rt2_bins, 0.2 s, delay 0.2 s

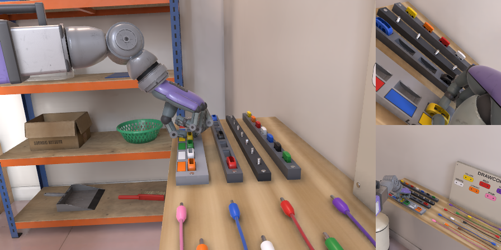R 607 326 12, 0 0 -100, 97 23 0, 0, tips 18 38 103, 18 61 104, 7 33 74, -8 29 68, -17 31 60. Base. Camera 740 -242 212, -22 94 -28, 98 21 -5

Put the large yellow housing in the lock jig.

0 128 128 128 128 128 128 255 128 127 128 128 129 128 128 128 128 129 128 127 128 128 127 128 128 128
